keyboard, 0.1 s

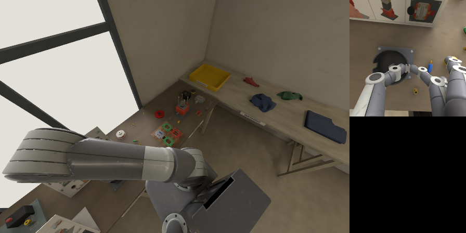R -392 899 190, -21 96 20, 62 -3 78, 8, tips 0 -17 176, 30 100 174, 0 14 178, -30 99 174. Base. Camera 1786, 0 80 60, 100 0 0

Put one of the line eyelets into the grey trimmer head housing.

> f1 x8
